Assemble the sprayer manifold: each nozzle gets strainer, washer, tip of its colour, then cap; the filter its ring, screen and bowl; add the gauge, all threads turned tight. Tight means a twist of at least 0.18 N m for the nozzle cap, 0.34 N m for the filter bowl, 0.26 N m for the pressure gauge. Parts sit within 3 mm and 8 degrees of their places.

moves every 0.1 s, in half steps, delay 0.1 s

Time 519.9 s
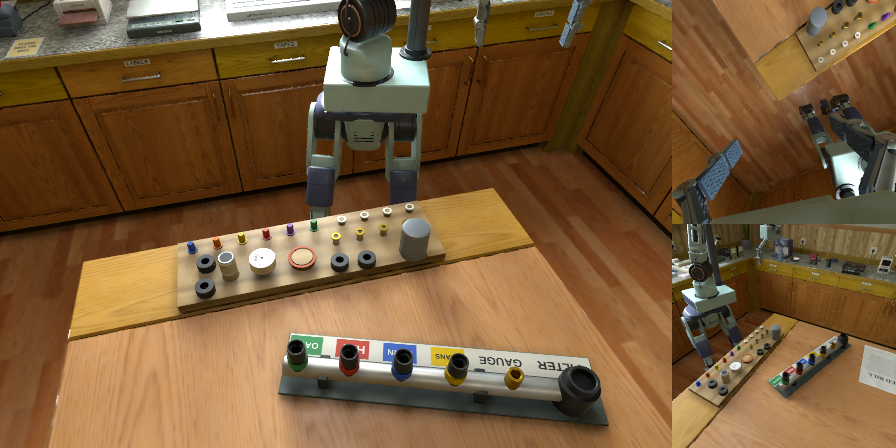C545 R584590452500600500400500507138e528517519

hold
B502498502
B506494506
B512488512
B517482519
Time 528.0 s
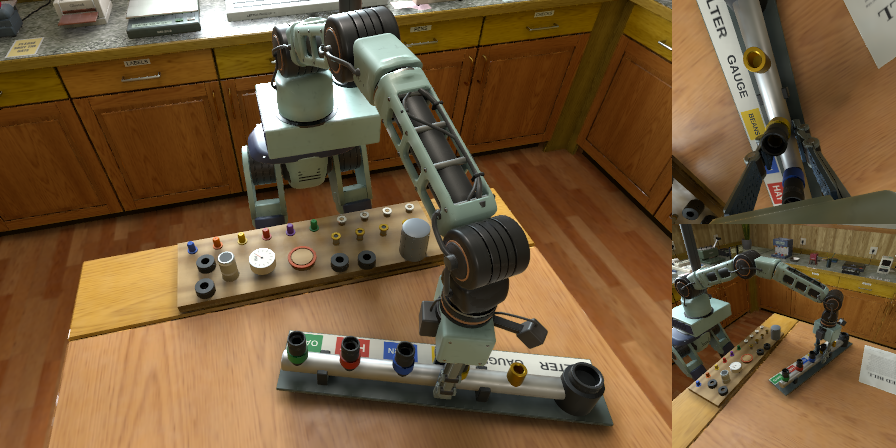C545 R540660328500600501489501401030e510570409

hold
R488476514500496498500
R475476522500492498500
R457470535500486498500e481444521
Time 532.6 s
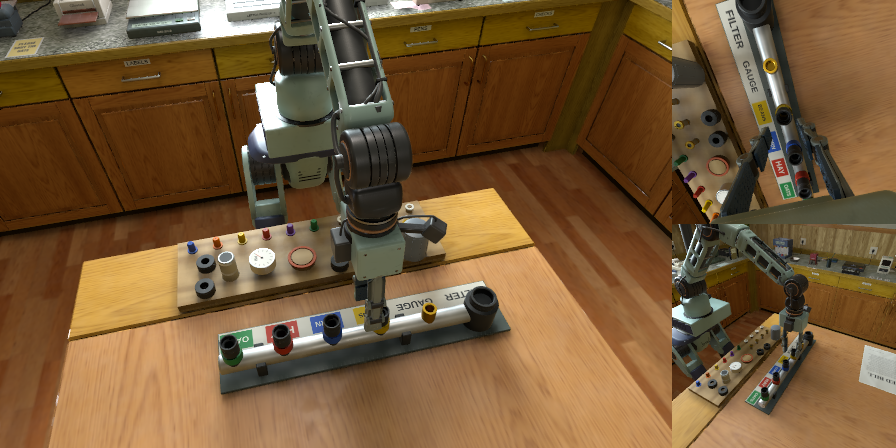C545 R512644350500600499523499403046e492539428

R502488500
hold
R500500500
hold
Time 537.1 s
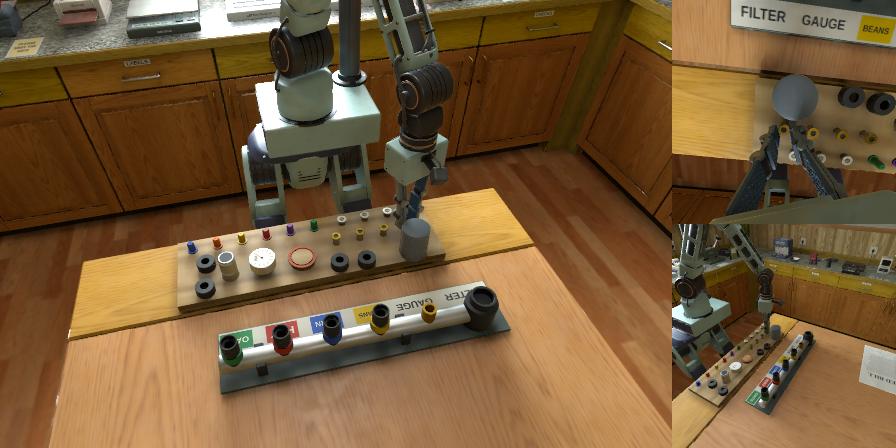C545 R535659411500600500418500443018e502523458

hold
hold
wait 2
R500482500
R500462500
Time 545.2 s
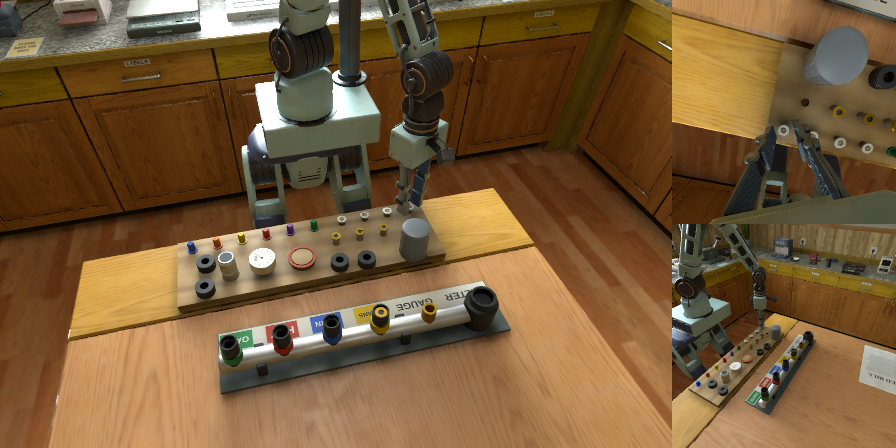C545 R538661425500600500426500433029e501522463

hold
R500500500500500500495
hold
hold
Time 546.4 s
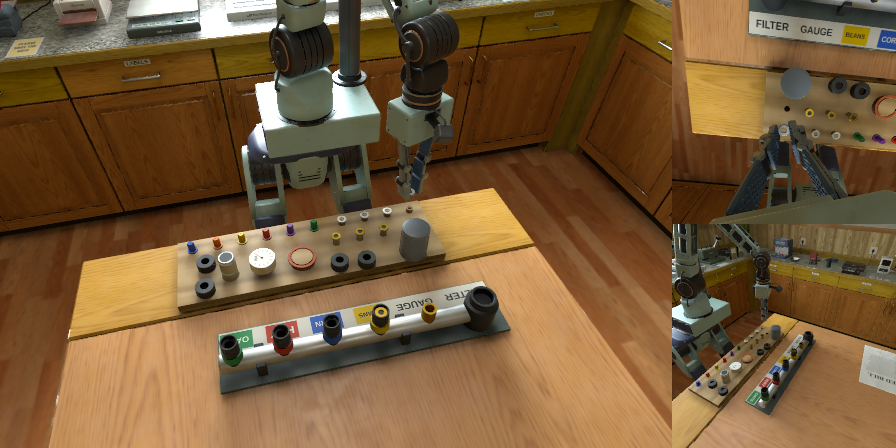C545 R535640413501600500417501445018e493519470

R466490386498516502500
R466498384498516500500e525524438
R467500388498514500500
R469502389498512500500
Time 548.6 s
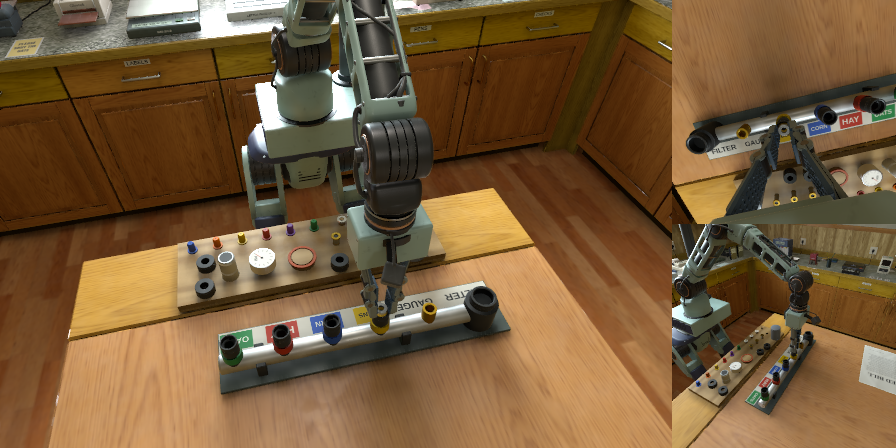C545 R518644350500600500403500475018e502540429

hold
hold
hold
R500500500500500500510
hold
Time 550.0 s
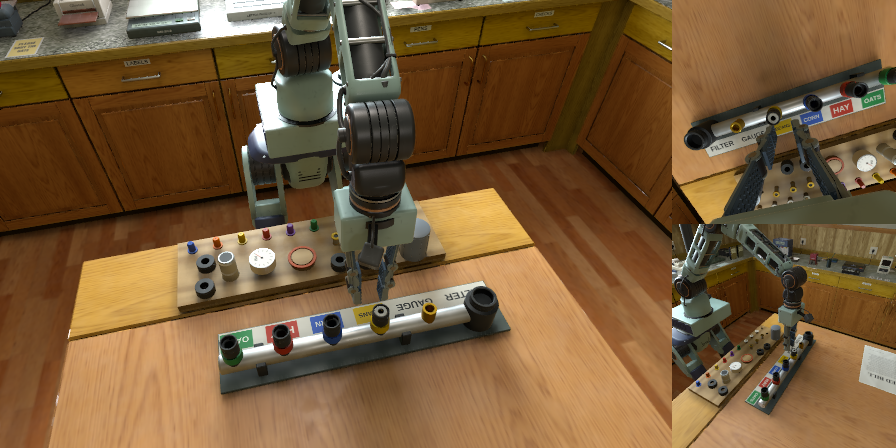C545 R511640355500600500401500485028e500536433

R412494574500516500500
R408496577500514500500
R408498577502514502500
R412500574502518502500
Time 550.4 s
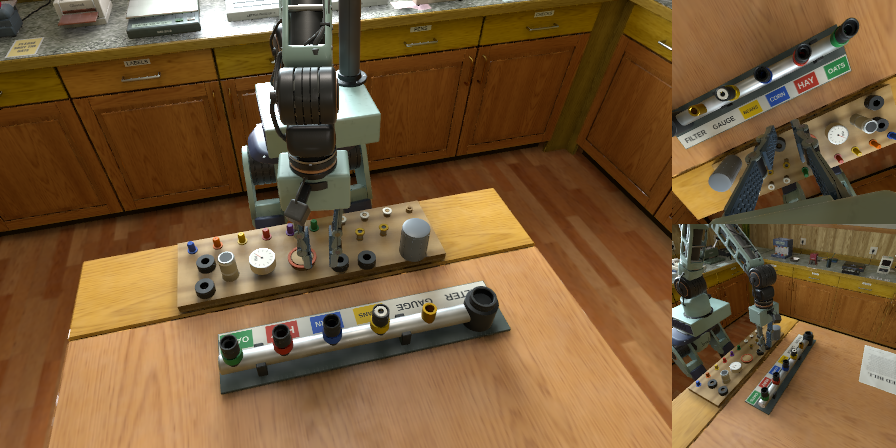C545 R491638372501600499400501497028e492526447

R410500576502518502500
R408502577502518500500
R410508576502518500500
R414520572500518502500
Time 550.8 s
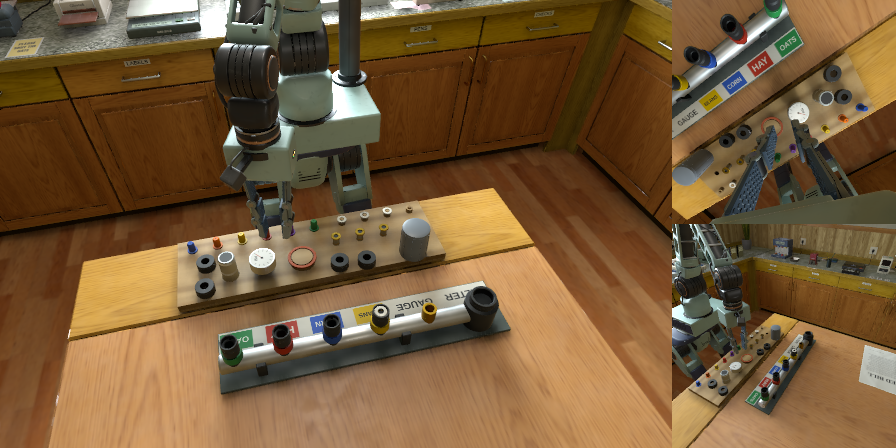C545 R471639388501600499401501511028e484521459

R417532569500520502500
R434546557502522502500
R450558542502524502500
R473554522502518502500
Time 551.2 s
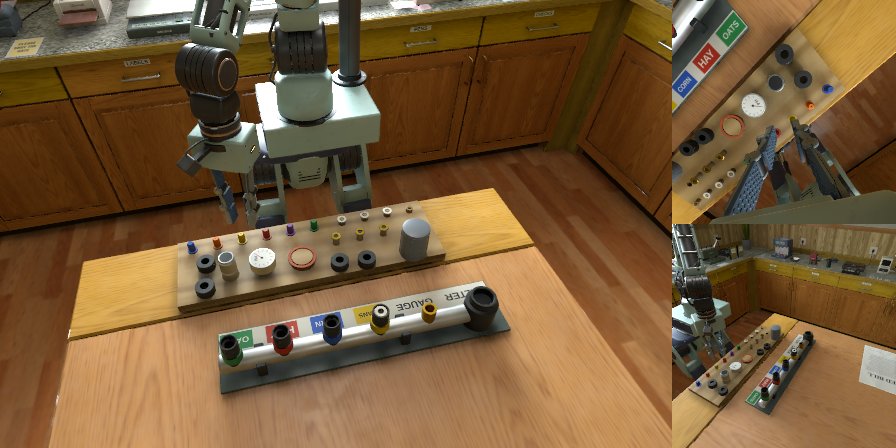C545 R455647402501600499404501527028e480519463

R489538508500512502500
R498518502
R500504500
hold
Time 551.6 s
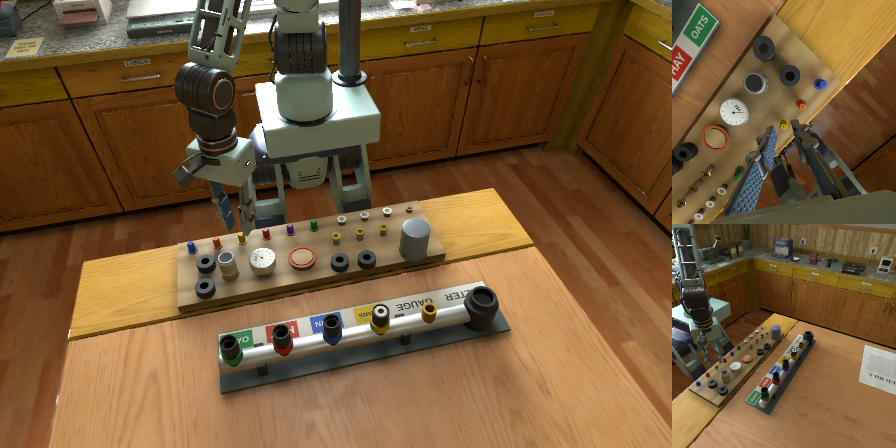C545 R452654404500600500406500534028e479521458

hold
hold
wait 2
R502510500
R502520502
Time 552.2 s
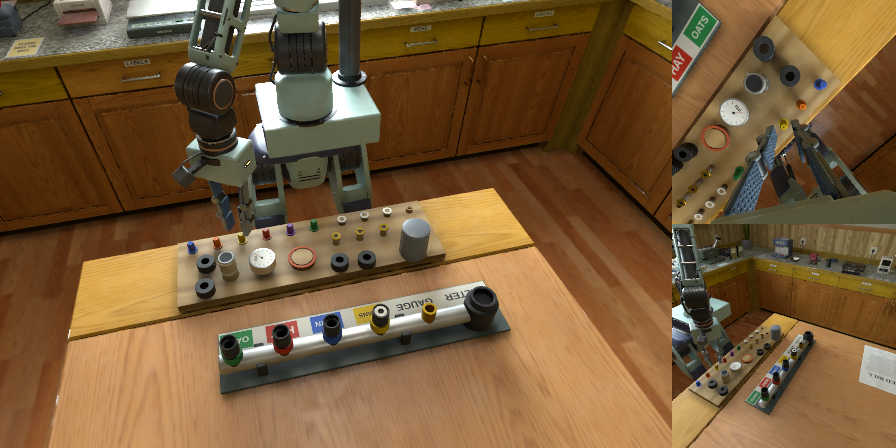C545 R452654404500600500406500534028e479521458

R500524502
R498522500
R500520500
R500516498
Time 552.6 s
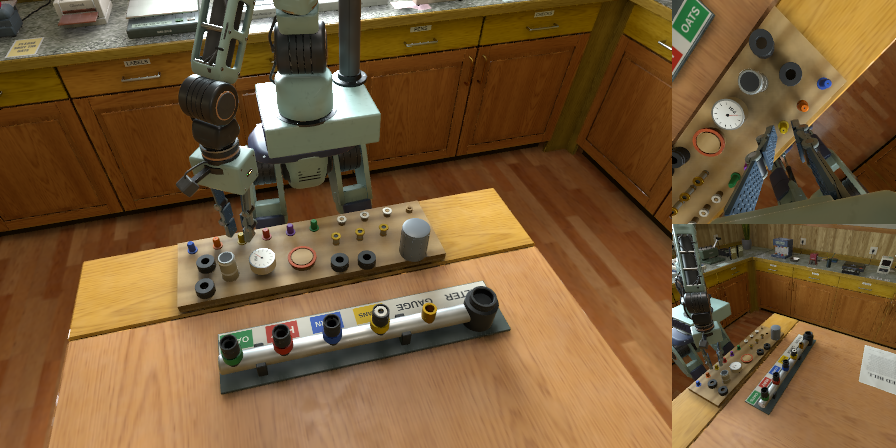C545 R452660404500600500406500534028e479522454

R500510500
hold
hold
R500498500500500500481
hold
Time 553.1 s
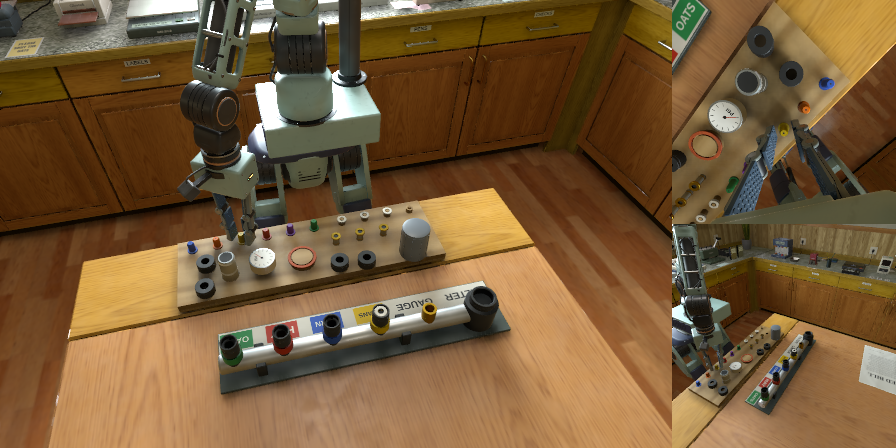C545 R452661404500600500406500534028e479523452

hold
hold
hold
hold
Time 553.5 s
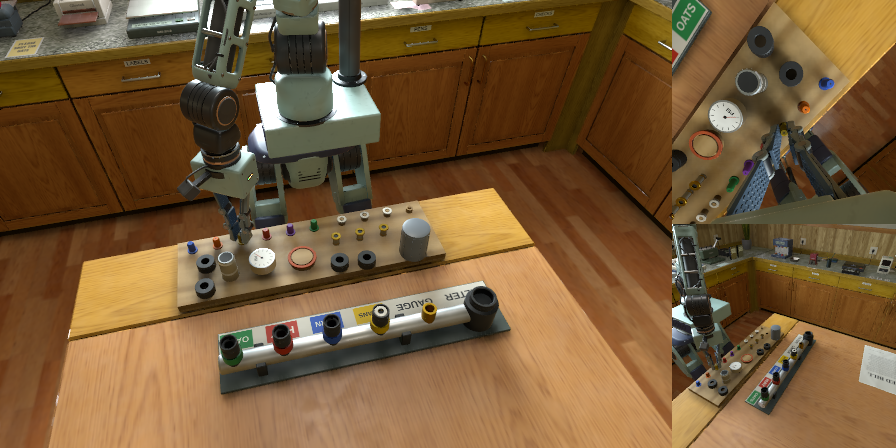C545 R452661404500600500406500534013e479523452

R500500500500500500496
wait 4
R500482500
R502462498500498500500
R507436495500490498500
R514420488502484500500
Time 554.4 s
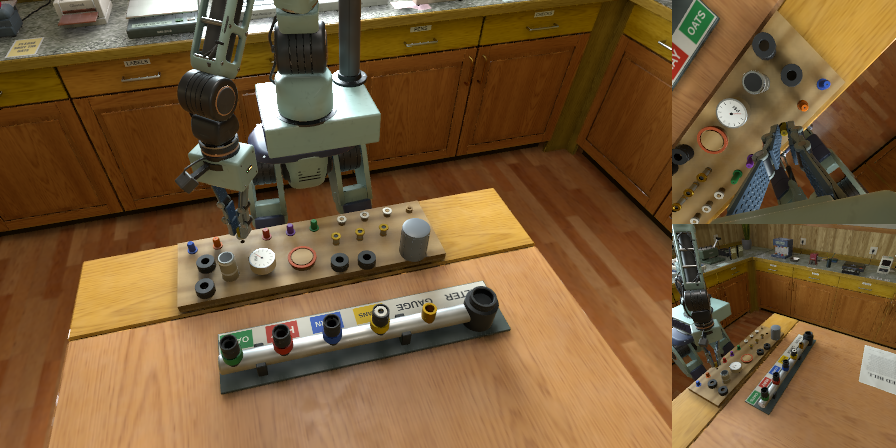C545 R453655404500600500405500532013e479522456

R534416473502480500500
R554420453500476500500
R568442441500478500500
R579462433502480500500
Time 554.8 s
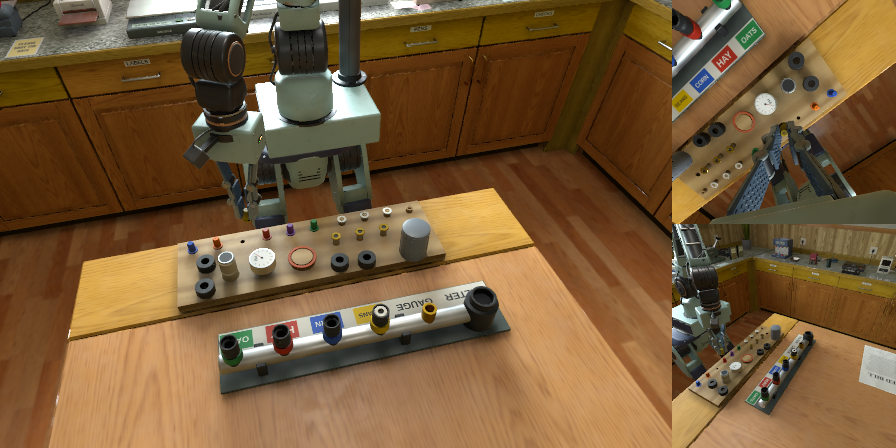C545 R462637396500600499401500516013e481519466

R586480428502480500500
R586492426500482498500
R588498426498484498500
R588500426498484498500
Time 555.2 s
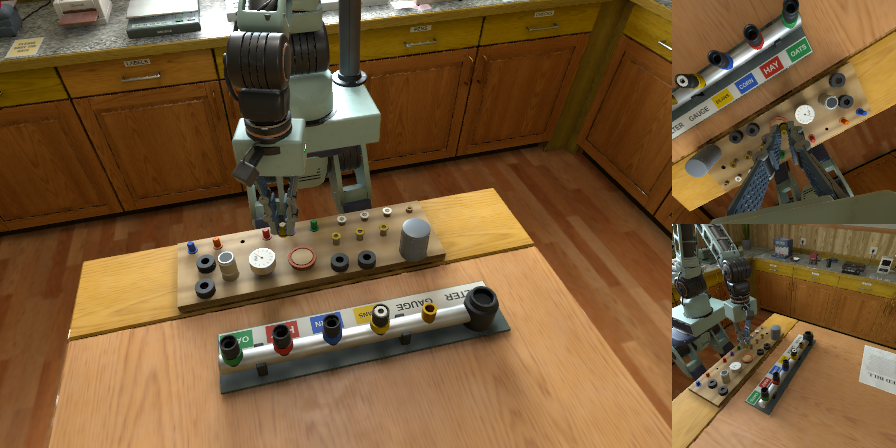C545 R480633381500600501400500502013e485521458

R588502426498484498500
R586502428500486498500
R586502426500486498500
R584506429498486498500
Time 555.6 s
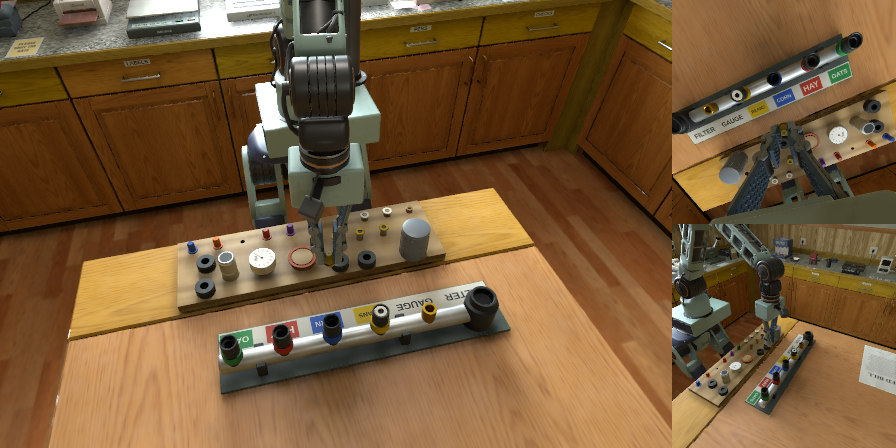C545 R500633365500600501400500491013e492527445

R575508436498486500500e539540450
R563512448498486500500
R545514463498486498500
R523514478498486498500
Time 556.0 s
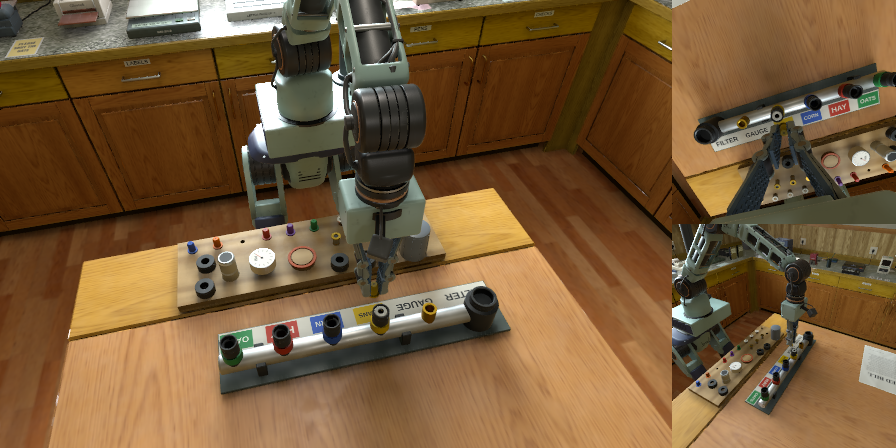C545 R516635352500600501402500480013e500536433

R509508491
hold
hold
R498500500
hold
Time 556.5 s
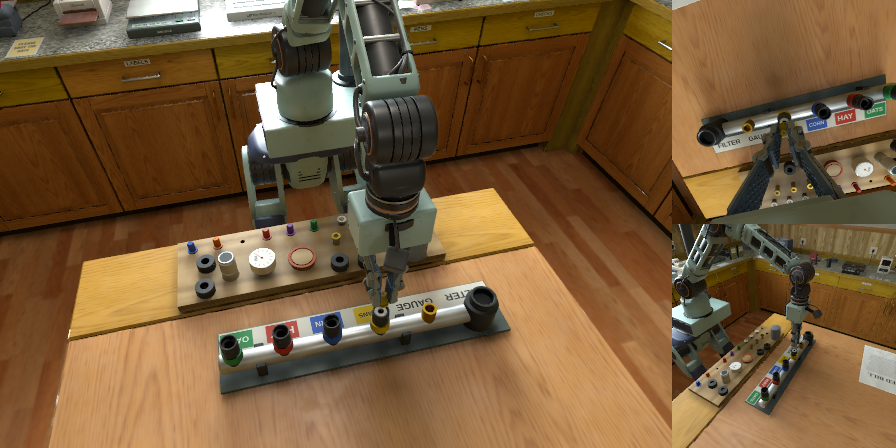C545 R518637350500600500403500475013e501538431

hold
hold
R500512500
R500522502
R500522502
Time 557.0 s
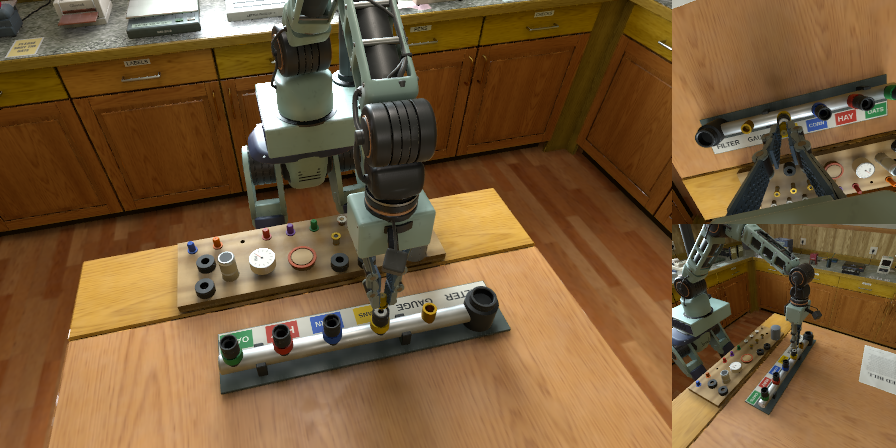C545 R518638350500600500403500475013e501539431

R500514500
R500512500
R500512500
R500508500
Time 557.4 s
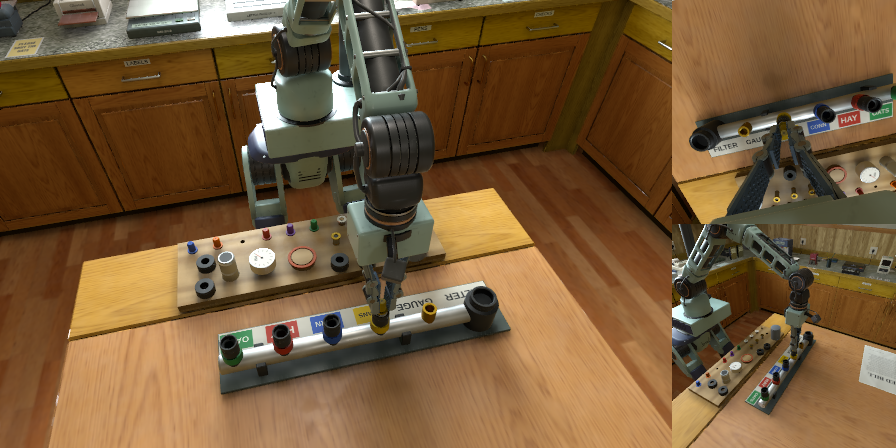C545 R518642350500600500403500475013e502539430

hold
hold
R500500500500500500513
hold
hold
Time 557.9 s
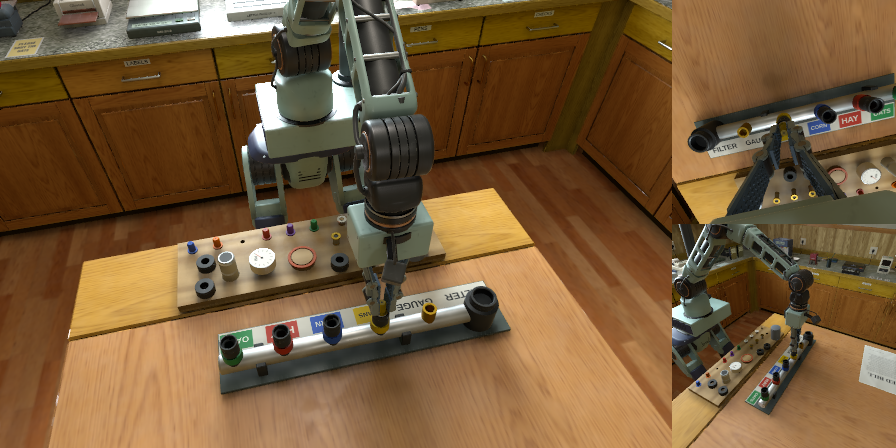C545 R518642350500600500403500475013e502540429

hold
hold
hold
R500482500
R500464502500494500519
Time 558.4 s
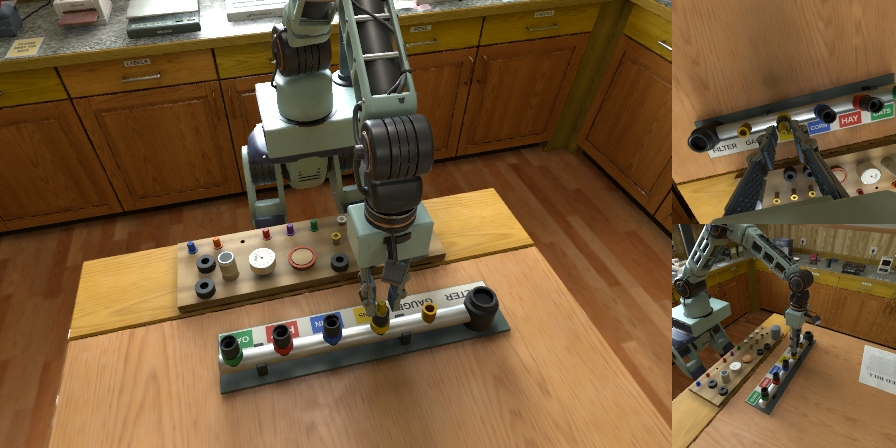C545 R518642350500600500403500475026e502540429

R498462516500472500500
R497470533500446500500
R494480568500434500500
R493488600500428500500
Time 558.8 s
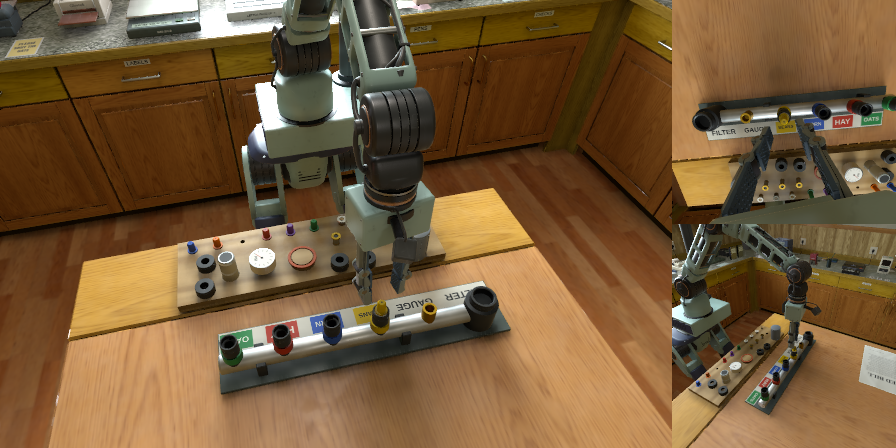C545 R518635354500600500411500455045e499535434

R491498617500420500500
R491512613502414500500
R492538596502406502500
R495558574502404502500
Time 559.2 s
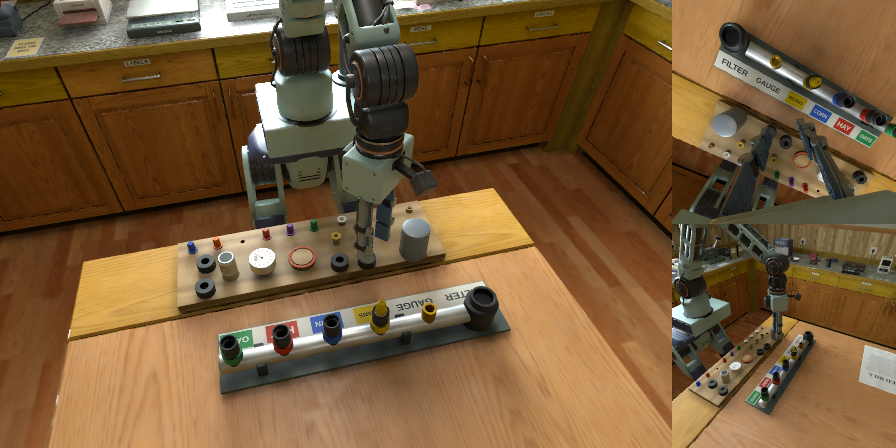C545 R515635377501600499452500412045e492524451

R496574551502410500500
R499576531502422500500
R500560512502446500500
R499540504500468500500
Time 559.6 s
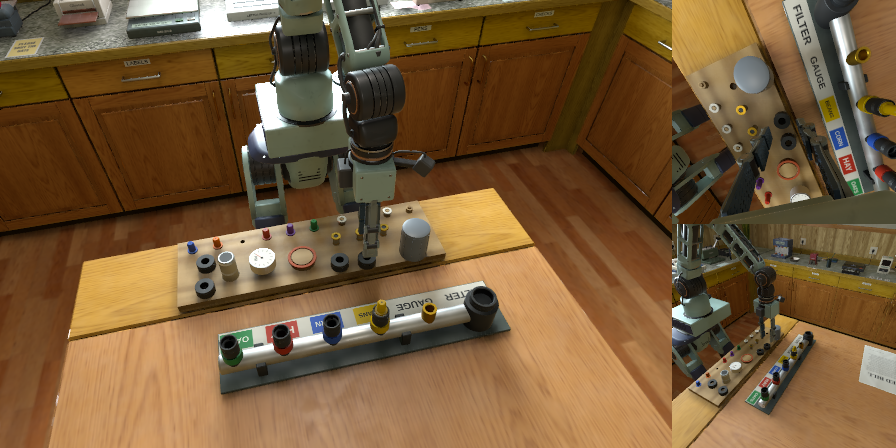C545 R514650389500600500517500401045e490524451

R500518502500486500500
hold
hold
hold
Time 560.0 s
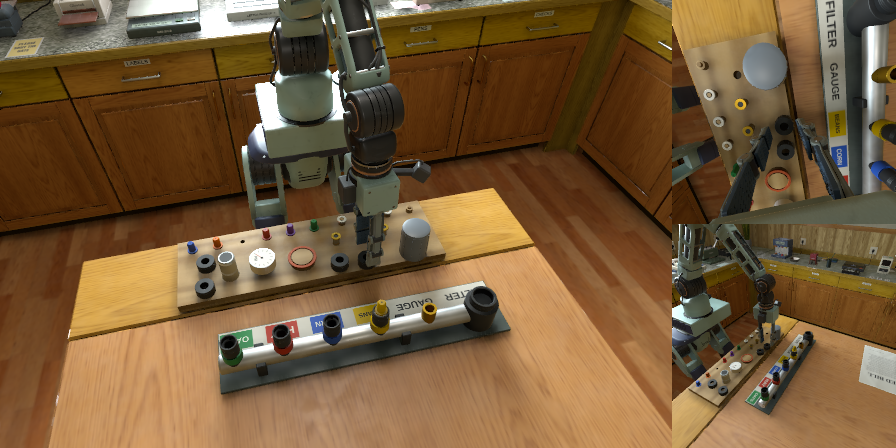C545 R515655389500600500532500405045e490525448

hold
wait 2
R498514500
R498528500
R500532500
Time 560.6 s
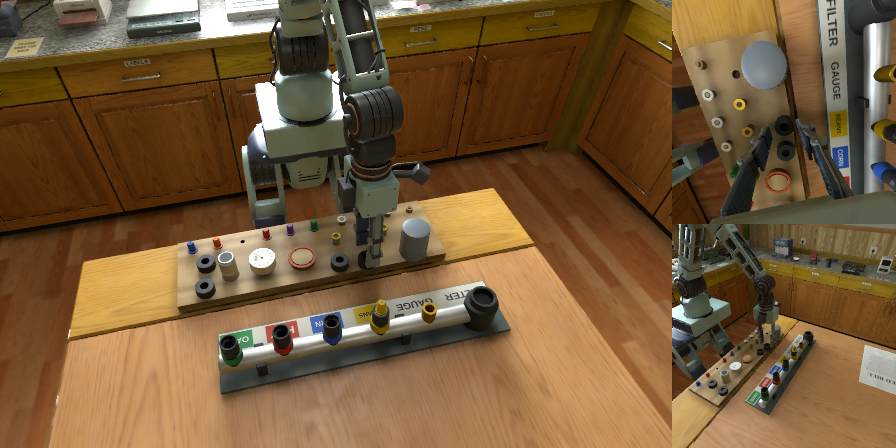C545 R514658390500600500531500405045e490526447

R502526500
R500514500
hold
hold
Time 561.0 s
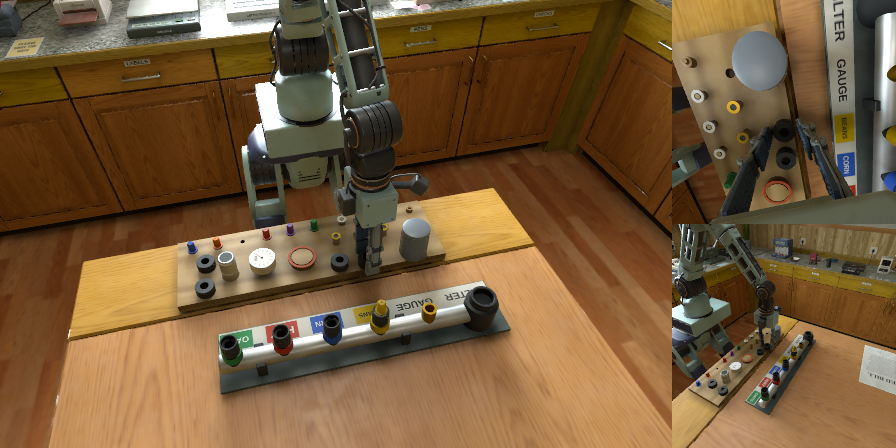C545 R514662390500600500531500405045e491528444

R502500500500500500484
hold
hold
hold
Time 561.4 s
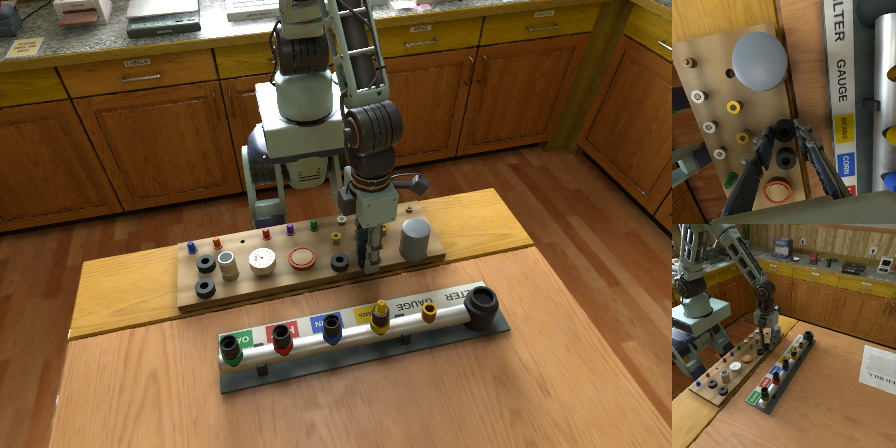C545 R514662389500600500531500405034e491528444

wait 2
R500498500500500500493
R500500500500500500504
R500500500
hold
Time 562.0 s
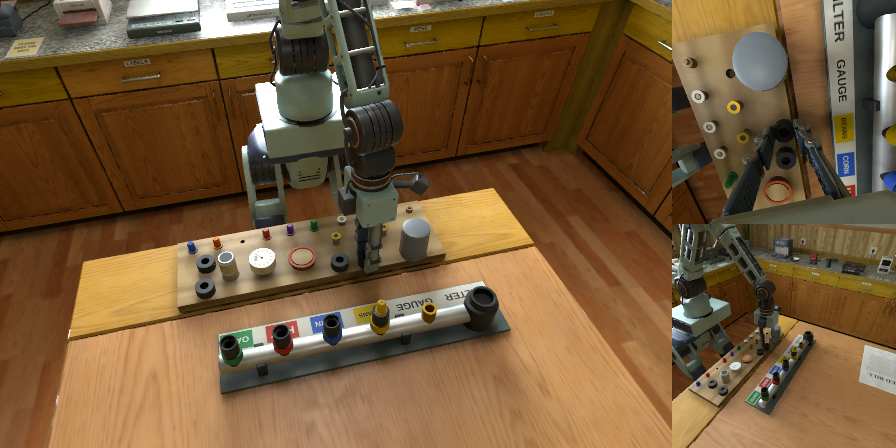C545 R514662390500600500531500405033e491528444

hold
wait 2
R500482498500496500500
R500462498500488500500
R499438496500474500500
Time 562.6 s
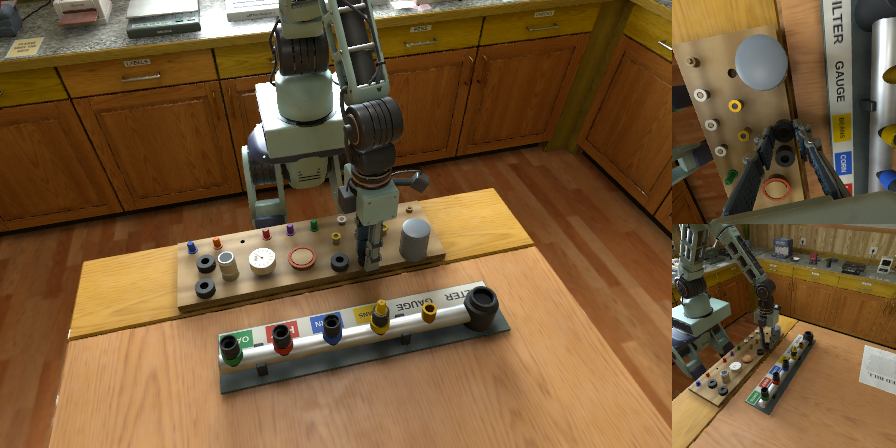C545 R514659389500600500534500406033e491527445

R500420490500460500500
R502406473500444500500
R503408455502432500500
R505426428502422500500
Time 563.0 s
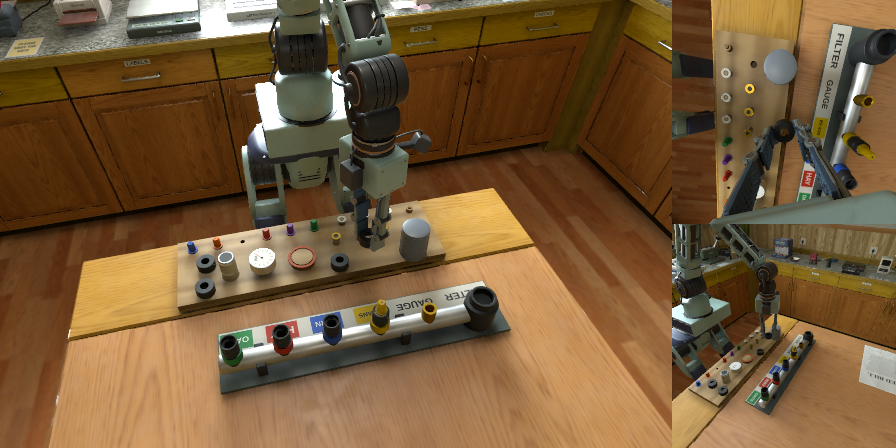C545 R515641385500600499564499423033e487523453

R506448408500420500500e500524447
R506476396500434500500
R508496394500450500500
R507508398498454498500
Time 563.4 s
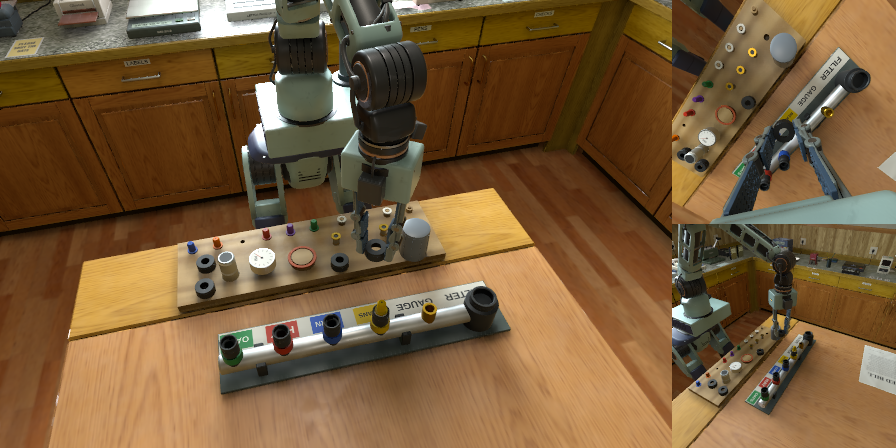C545 R516631365500600501594500467033e487528443

R506512418498456498500
R504512449498462500500
R504512475498470500500
R501506494498484500500
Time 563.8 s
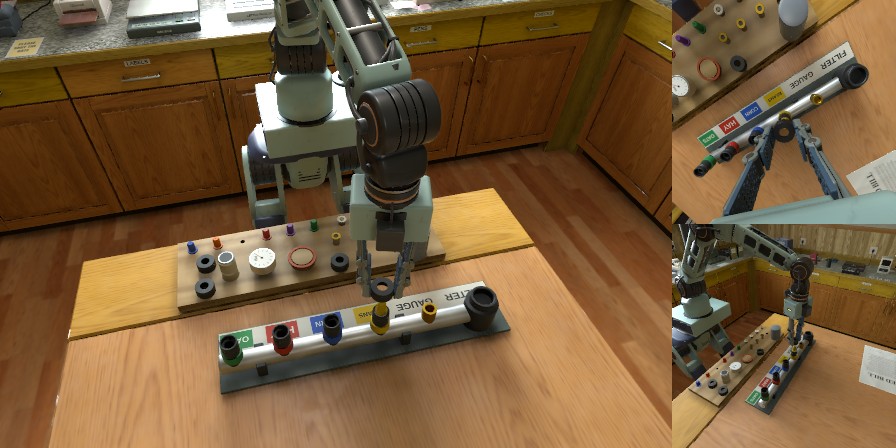C545 R518633350500600501600500497033e486538428

hold
R500500500
hold
hold
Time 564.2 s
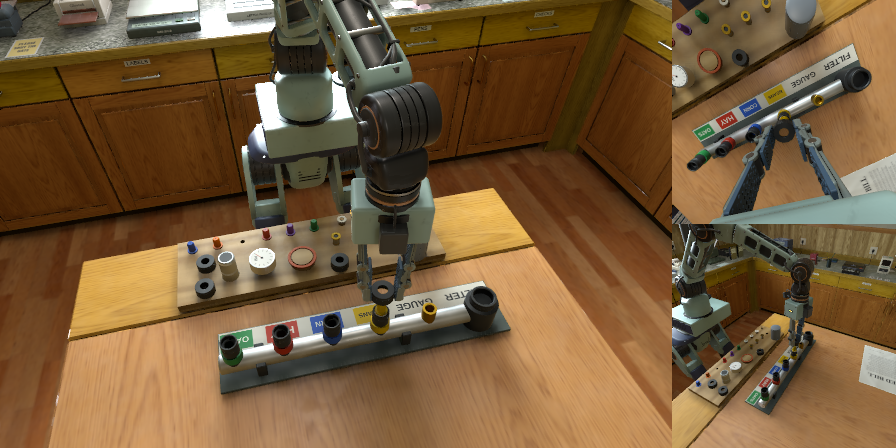C545 R518634350500600500600500501033e486539427

hold
hold
R500512500
R500524502
R500534502
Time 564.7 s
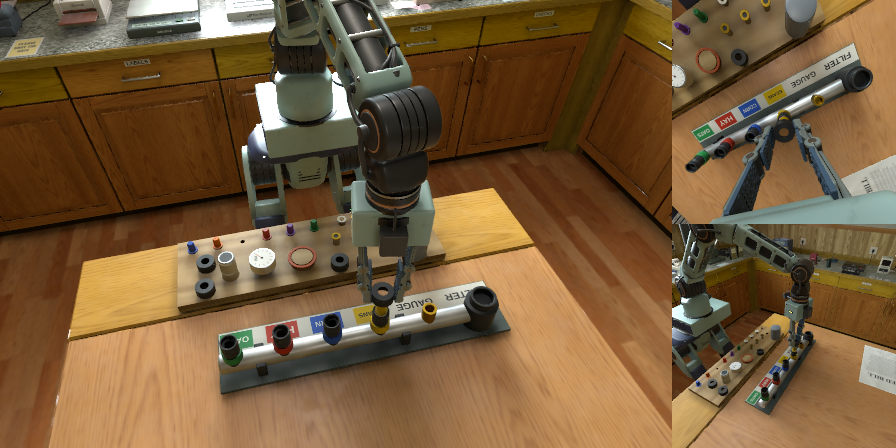C545 R518635350500600500600500501033e486539427

R500534500
R500530500
R500524500
R500520500
